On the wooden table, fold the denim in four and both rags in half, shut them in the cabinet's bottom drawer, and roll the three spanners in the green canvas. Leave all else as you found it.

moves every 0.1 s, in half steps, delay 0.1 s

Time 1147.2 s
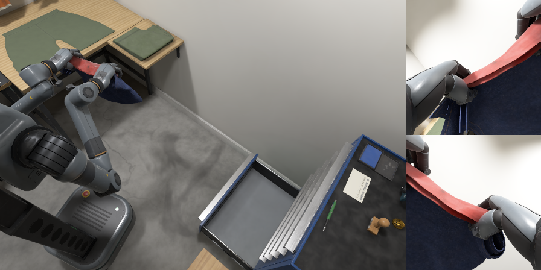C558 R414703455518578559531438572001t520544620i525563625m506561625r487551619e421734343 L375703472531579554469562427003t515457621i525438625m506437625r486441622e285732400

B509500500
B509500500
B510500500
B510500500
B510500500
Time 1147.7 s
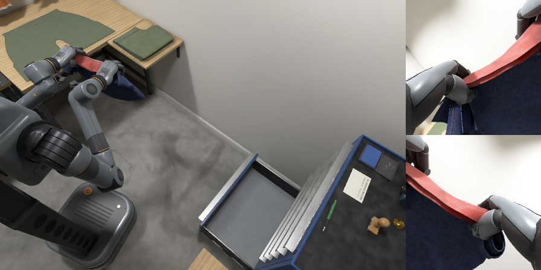C558 R416703459518578559531438572001t520544620i525563625m506561625r487551619e423734346 L377703476531579554469562427003t515457621i525438625m506437625r486441622e287732404

B510500500
B511500500
B511500500
B511500500
B511500501
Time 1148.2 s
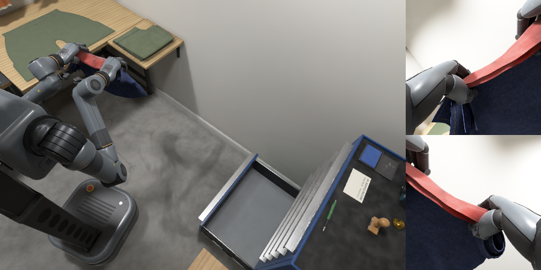C558 R418703464518579559531438572001t520544620i525563625m506561625r487551619e425734352 L379703481531579554469562427003t515457621i525438625m506437625r486441622e289732409

B511500501
B511500500
B511500500
B511500500
B510500500
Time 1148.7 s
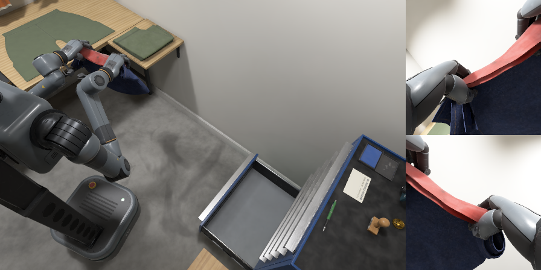C558 R420703470518579559531438572001t520544620i525563625m506561625r487551619e428734357 L382703487531579554469562427003t515457621i525438625m506437625r486441622e292732415

B510500500
B510500500
B511500500
B510500500
B510500500
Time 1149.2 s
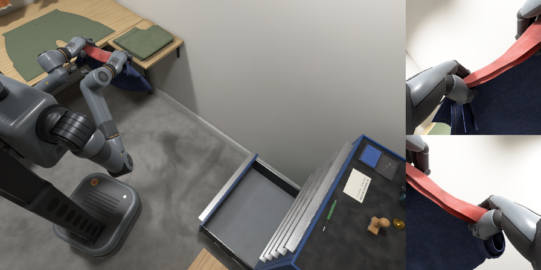C558 R423703475518578559531438572001t520544620i525563625m506561625r487551619e430734362 L384703492531579554469562427003t515457621i525438625m506437625r486441622e294732420

B509500500
B509500500
B508500500
B508500500
B508500500
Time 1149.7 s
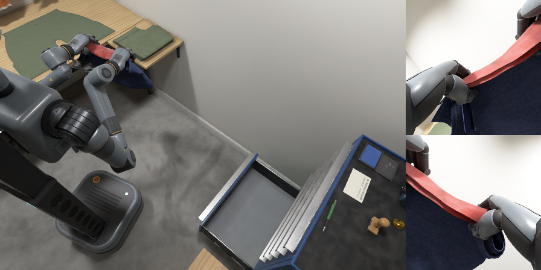C558 R425703480518579559531438572001t520544620i525563625m506561625r487551619e432734367 L386703496531579554469562427003t515457621i525438625m506437625r486441622e296732424

B508500500
B507500500
B506500500
B506500500
B505500500
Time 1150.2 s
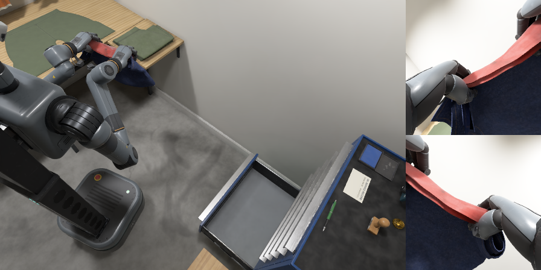C558 R426703484518579559531438572001t520544620i525563625m506561625r487551619e434734371 L387703500531579554469561427003t515457621i525438625m506437625r486441622e298732428

B505500500
B504500500
B503500500
B503500500
hold
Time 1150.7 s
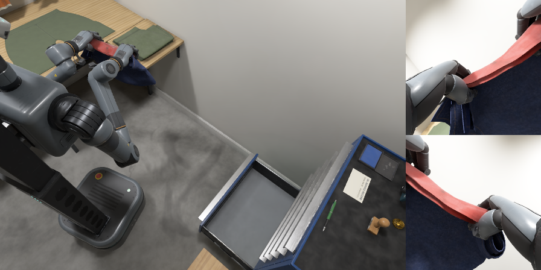C558 R427703486518579559531438572001t520544620i525563625m506561625r487551619e435734373 L388703502531579554469561427003t515457621i525438625m506437625r486441622e298732430

B502500500
hold
B502500500
B510500500
B525500501
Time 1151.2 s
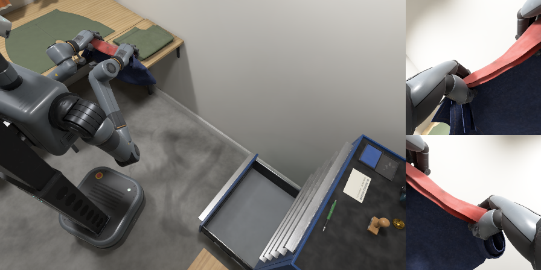C558 R428703487518579559531438572001t520544620i525563625m506561625r487551619e435734374 L389703503531579554469562427003t515457621i525438625m506437625r486441622e299732431

B540500501
B549500501
B549500500
B543500500
B530500500
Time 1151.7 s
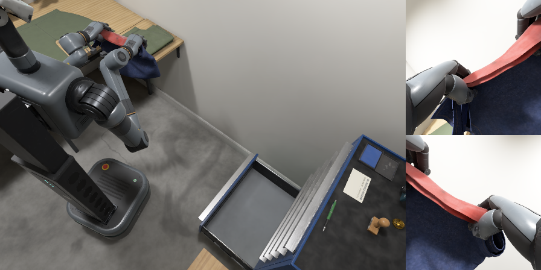C558 R436703507518579559531439573001t520544620i525563625m506561625r487551619e443734393 L397703523531579553469561427003t515457621i525438625m506437625r486441622e307732450

B514500500
B506500493
B509500479
L501498497 B517499462
R507504505 L508504507 B524499447
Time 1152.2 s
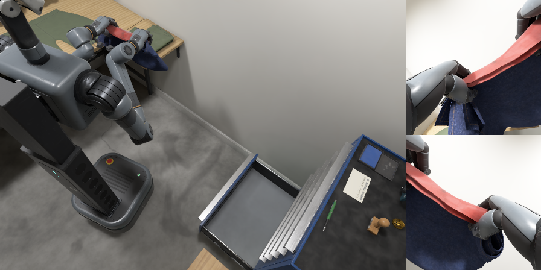C558 R441702512519578559532438571001t520544620i525563625m506561625r487551619e447734400 L403702530532578553468562428003t515457621i525438625m506437625r486441622e312732460

B530498437
B534498432
L502498495 B535498430
R501498497 B533498433
B530498438
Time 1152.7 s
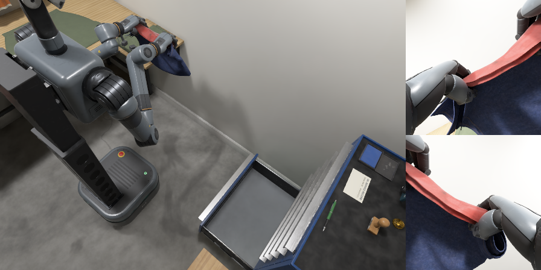C558 R478703506534579552550438561001t519544620i525563625m506561625r487551619e455734395 L446703533544579543450562439003t515457621i525438625m506437625r486441622e342732491

B525498449
L497498499 B519499463
B512499479
R493496499 L493496499
B500499499
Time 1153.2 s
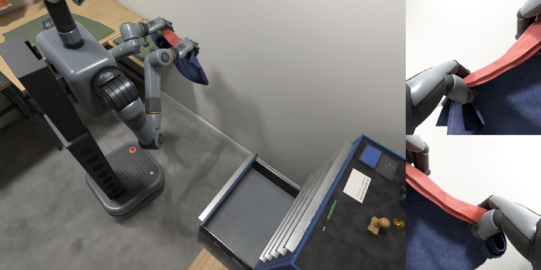C558 R499703498541579546558439553001t519544620i525563625m506561625r487551619e458734393 L471703530550579536442561447003t515457621i525438625m506437625r486441622e358732502

hold
L497498499 B501499497
B502499495
B503499493
B503499493
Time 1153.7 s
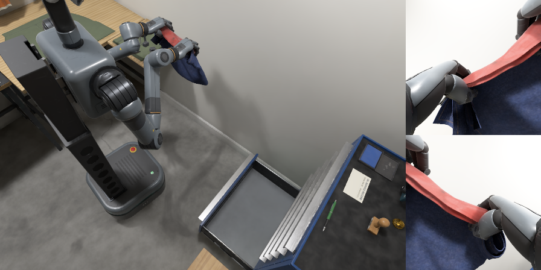C558 R499703498541579546559438552001t519544620i525563625m506561625r487551619e458734393 L471703530551579536441562447003t515457621i525438625m506437625r486441622e359732503

B503499493
B504499493
B504499491
B505499491
R500500500 B505499490
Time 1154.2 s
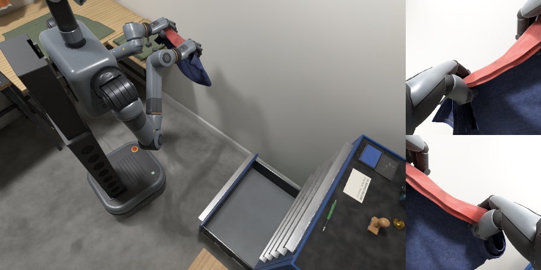C558 R502703496543579545560438551001t519544620i525563625m506561625r487551619e458734392 L475703529552579534440562449003t515457621i525438625m506437625r486441622e362732504

B506499489
B506499489
B506499488
B506499488
B507499486
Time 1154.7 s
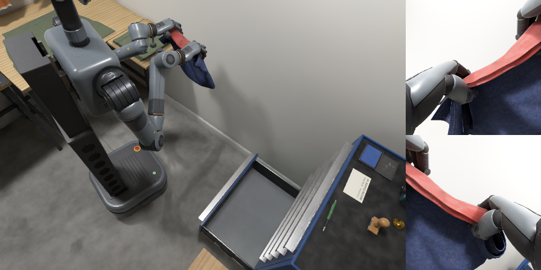C558 R508703493544579543562438548001t519544620i525563625m506561625r487551619e459734391 L482703527553579532438562452003t515457621i525438625m506437625r486441622e368732507

B507499486
B507499485
L500500500 B508499485
B508499484
Ri498478491 B508499485
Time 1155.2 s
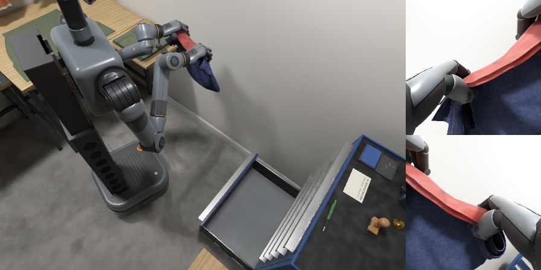C558 R514703489547579540565438544001t519544620i525563625m506561625r487551619e460734390 L491703524555579529435562455003t515457621i525438625m506437625r486441622e376732511

B508499484
B509499484
Rm500487495 B509499483
B508499483
B508499483
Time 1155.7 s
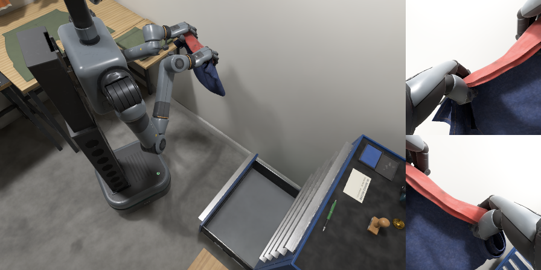C558 R522703483550579537568438540001t519544620i525562625m506561625r487551619e461734388 L501703520557579525432562460003t516457621i525438625m506437624r486441622e386732515

Rm500487494 B509499482
Ri498478491 B509499483
B508499484
B508499483
Rt503525486 B508499482
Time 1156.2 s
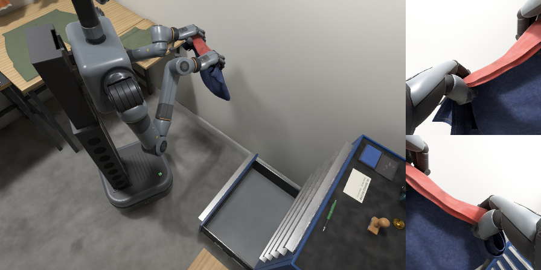C558 R530703477552579534570438536001t519544620i525562625m506561625r487551619e462734386 L511703515558579521430561464003t516457621i525438625m506437624r486441622e395732518

B508499483
B508499484
B508499484
B508499484
B508499484
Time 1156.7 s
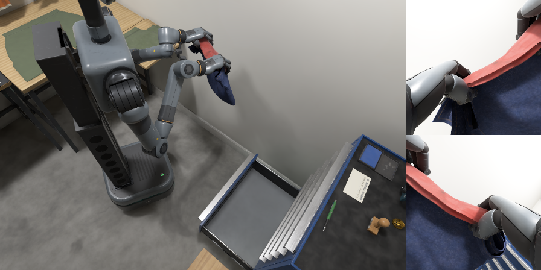C558 R536703471554579530572438531001t519544620i525562625m506561625r487551619e463734385 L520703510559579517428562469003t516457621i525438625m506437624r486441622e405732520

B508499485
B507499486
B506499487
B506499486
B506499486
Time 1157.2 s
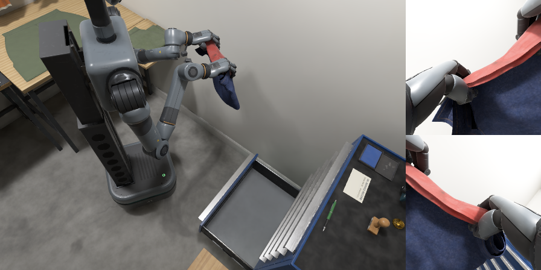C558 R542703465555579527574438527001t519544620i525562625m506561625r487551619e464734383 L527703505560579514426561473003t516457621i525438625m506437624r486441622e413732522

B506499487
R500500500 B506499489
B505499491
B504499492
B504499491
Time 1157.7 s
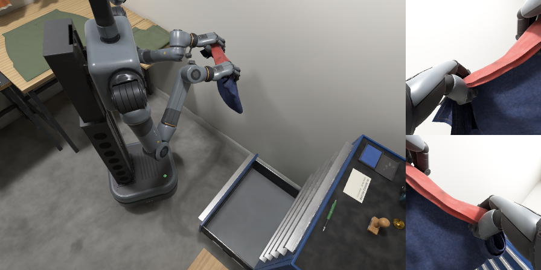C558 R546703460557579525575438523001t519544620i525562625m506561625r487551619e465734382 L534703501561579511425561476003t516457621i525438625m506437624r486441622e421732523

B504499491
B503499493
B502499494
B502499495
B502499495
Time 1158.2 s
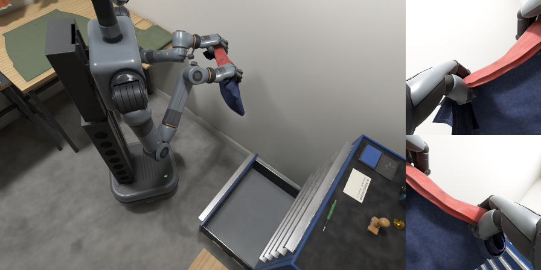C558 R548703458557579523576438522001t519544620i525562625m506561625r487551619e465734381 L537703498561579510424561478003t516457621i525438625m506437624r486441622e424732523

hold
B501499498
B502499496
B507499486
B514499472
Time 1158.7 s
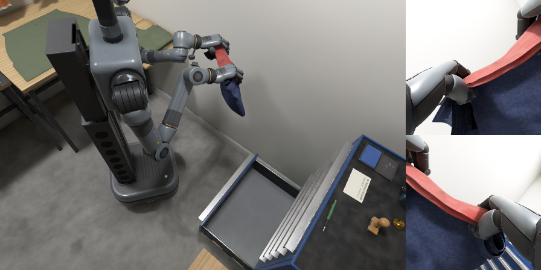C558 R549703456558579523576438521001t519544620i525562625m506561625r487551619e465734381 L538703497561579509424562479003t516457621i525438625m506437624r486441622e426732523

L505502497 B521499459
R507502496501500502500 L509502495 B527498452
B531498446
B534498442
R499500498 L497500499500502500500 B534498440
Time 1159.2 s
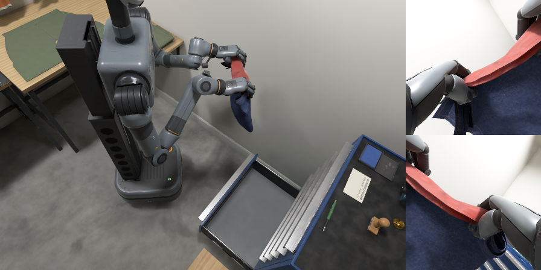C558 R562703433561579512579439506001t518544620i525562625m506561625r487551619e465734375 L559703475562579497421562494003t516457621i525438625m506437624r486441622e453732522

B533499441
B529499448
B524500457
B517500468
R495496503 L495496503 B510500482
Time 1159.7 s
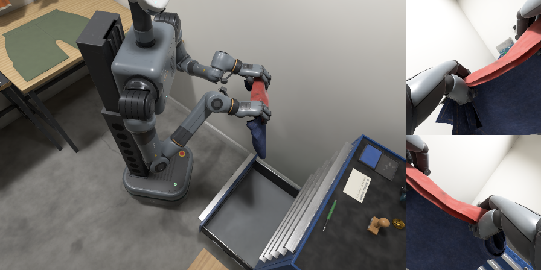C558 R574703402561579498578439488001t518544620i525562625m506561625r487551619e466734368 L580703444559579483422561513003t517457621i525438625m506437624r486441622e488732514

R496496505 B503500493
L496496505
B500500497
R498498501 B501500494
B502500493
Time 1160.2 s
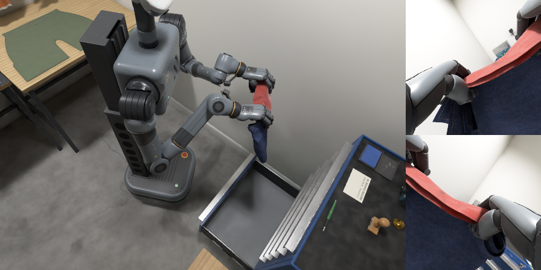C558 R574703399562579496577438485001t518544620i525562625m506561625r487551619e466734367 L582702440559579481423562515003t517457621i525438625m506437624r486441622e493732512

B502500493
B503500493
B504500493
Rm500486494 B504500492
B504500492
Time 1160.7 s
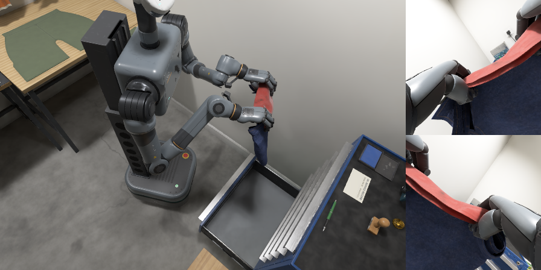C558 R575703395561579494577439483001t518544620i525562625m506561625r487551619e466734366 L584703436558579480423562517003t517457621i525438625m506437624r486441622e496732511

B504500491
B505500490
Ri498477491 B506500488
R500500500 B506500488
B506500488
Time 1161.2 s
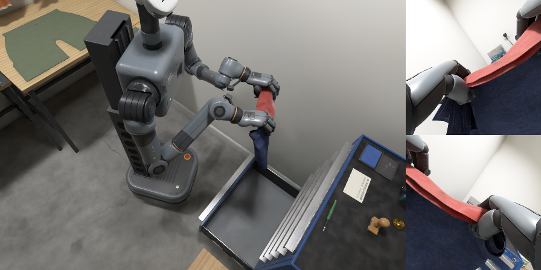C558 R576703390561579492576439481001t518544620i525562625m506561626r487551619e466734365 L586703431558579477424562520003t517457621i525438625m506437624r486442622e501732509

Rt504526486 B506500487
B507500486
B507500485
Rt504527486 B508500485
B508500484
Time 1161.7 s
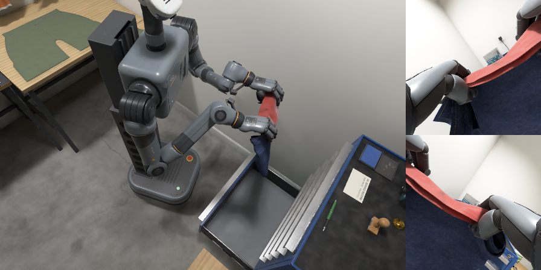C558 R577703383561579489575439477001t518544620i525562625m506561626r487551619e465734364 L589703423556579474425562524003t517457621i525438625m506437624r486442622e508732505

B508500484
Ri498477490m500485493 B508500484
B508500483
B508500482
B509500482
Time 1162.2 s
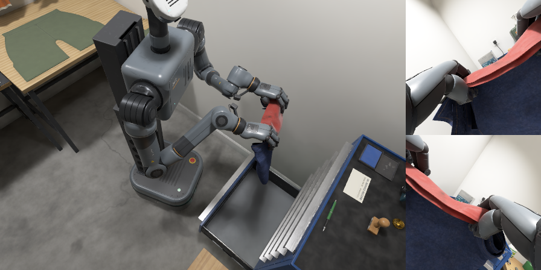C558 R577703374560579485574439472001t518544621i525562625m506561626r487551619e465734362 L592703413555579471426562528003t517457621i525438625m506437624r486442622e516732500

B509500482
B509500483
B508500483
B508500482
B509500482
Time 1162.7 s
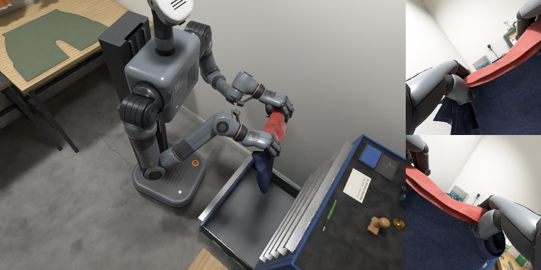C558 R577703364559579481572439467001t517544621i525562625m506561626r487551619e464734360 L595703402552579467428561533003t517457621i525438625m506437624r486442622e525732494

B509500481
B509500482
B508500483
B508500483
B508500483
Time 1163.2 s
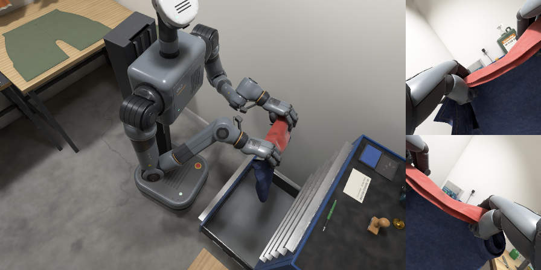C558 R576703354557579477569439462001t517544621i525562625m506561626r487551619e463734358 L596703391550579464431561538003t517457621i525438625m506437624r486442622e533732488

B508500483
B508500484
B507500485
B507500486
B507500486
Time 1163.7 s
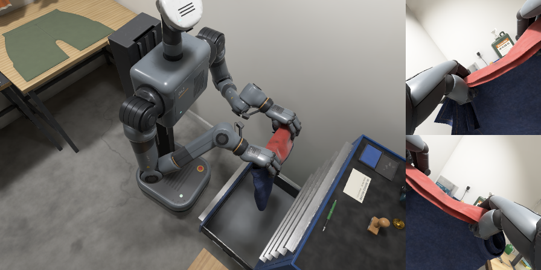C558 R575703345556579473567439458001t517544621i525562625m506561626r487551619e462734356 L597703381548579461433561542003t517457621i525438625m506437624r486442622e541732481

B507500486
B506500487
B505500488
B505500489
B505500490
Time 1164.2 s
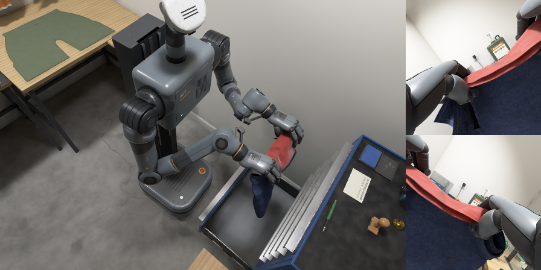C558 R573703338554579471565439454001t517544621i525562625m506561626r487551619e461734355 L598703373546579458436561546003t517457621i525438625m506437624r486442622e546732476

B505500491
B504500491
B503500492
B503500493
B503500495
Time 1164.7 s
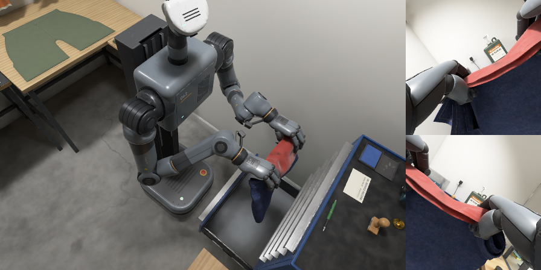C558 R572703334553579469563439453001t517544621i525562625m506561626r487551619e461734354 L598703368544579457437561548003t517457621i525438625m506437624r486442622e549732473

B502500496
B501500497
B501500497
hold
B502500497
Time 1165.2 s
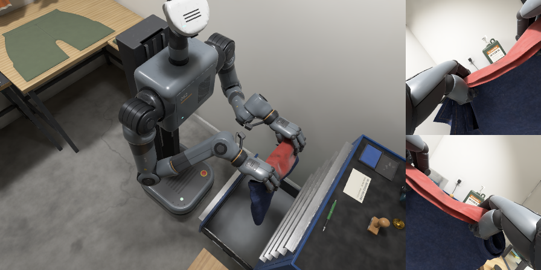C558 R571703332553579468562439452001t517544621i525562625m506561626r487551619e461734354 L597703366544579456438562548003t517457621i525438625m506437624r486442622e550732471

B505500489
B509500482
B507500484
hold
hold
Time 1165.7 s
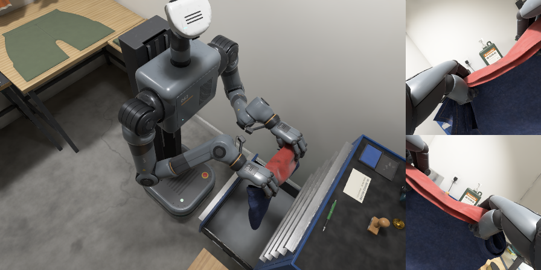C558 R570703327551579466560439449001t517544621i525562625m506561626r487551619e460734353 L597703359542579455440561551003t517457621i525438625m506437624r486442622e554732466

hold
hold
hold
hold
hold
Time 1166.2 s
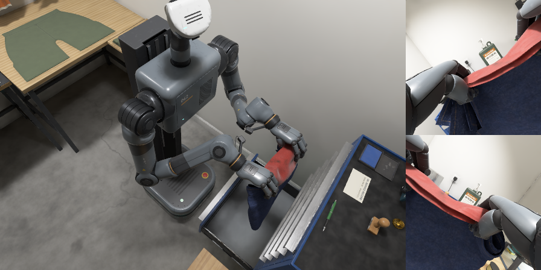C558 R570703327551579466560439449001t517544621i525562625m506561626r487551619e460734353 L597703359542579455440562551003t517457621i525438625m506437624r486442622e554732467

hold
hold
hold
hold
hold
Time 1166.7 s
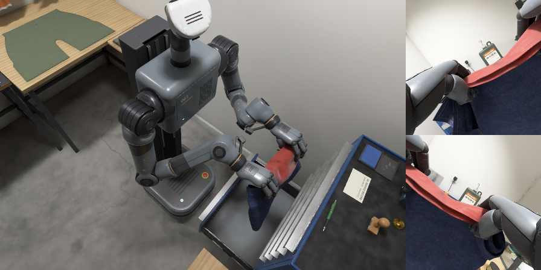C558 R570703327551579466560439449001t517544621i525562625m506561626r487551619e460734353 L597703359542579455440562551003t517457621i525438625m506437624r486442622e554732467

hold
hold
hold
hold
hold
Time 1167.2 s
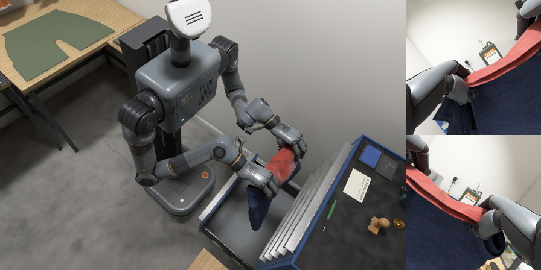C558 R570703327551579466560439449001t517544621i525562625m506561626r487551619e460734353 L597703359542579455440562551003t517457621i525438625m506437624r486442622e554732467

hold
hold
hold
hold
hold
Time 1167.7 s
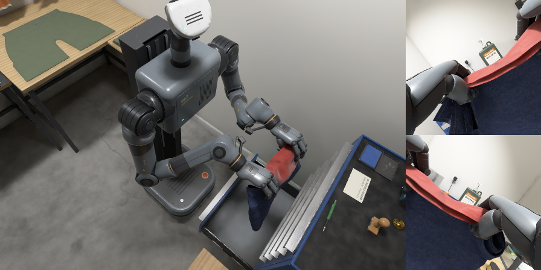C558 R570703327551579466560439449001t517544621i525562625m506561626r487551619e460734353 L597703359542579455440562551003t517457621i525438625m506437624r486442622e554732466

hold
hold
hold
hold
hold
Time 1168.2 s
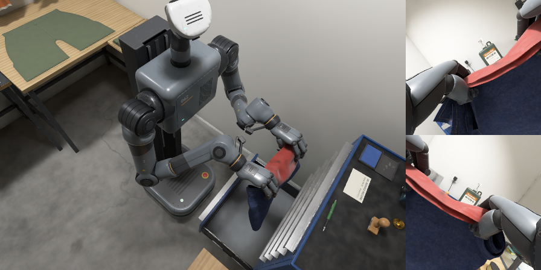C558 R570703327551579466560439449001t517544621i525562625m506561626r487551619e460734353 L597703359542579455440562551003t517457621i525438625m506437624r486442622e554732466

hold
hold
hold
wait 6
R500500500 L500500500
R500506500e500506500 L500506500e500506500
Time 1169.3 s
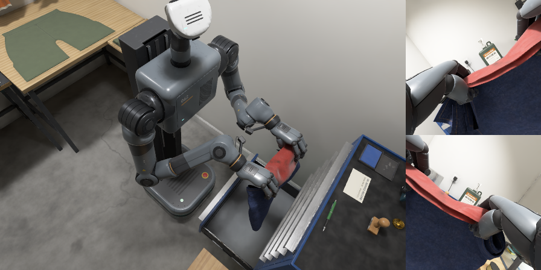C558 R570703327551579466560439449001t517544621i525562625m506561626r487551619e460734353 L597703359542579455440562551003t517457621i525438625m506437624r486442622e554732467

R498512501e500514500 L498512501e500514500
R498518501e500520500 L498518501e500520500
R500524500e502526499 L500524500e502526499
R500532500e502532499 L500530500e502532499
R500536500e502538499 L500536500e502538499
